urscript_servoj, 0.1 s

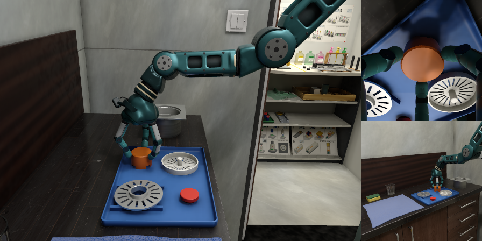R joints -17 31 54 23 -51 142, 577 183 48, 1 0 -100, -71 -71 0, 55, tips 0 -36 153, 32 18 153, -30 18 153. Torso joints 845. Base. Camera 233 798 421, 33 -87 -37, -93 -36 3
servoj([-0.2918, 0.5480, 0.9365, 0.4011, -0.8846, 2.4845])
rq_move(160)
set_thumb([0.000, -0.036, 0.153])
set_index([0.032, 0.018, 0.153])
set_middle([-0.030, 0.018, 0.153])
set_torso([0.845])
set_base([0.000, 0.000, 0.0000])

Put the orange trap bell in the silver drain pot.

rq_move(190)
set_thumb([0.000, -0.024, 0.149])
set_index([0.018, 0.010, 0.148])
set_middle([-0.017, 0.011, 0.148])
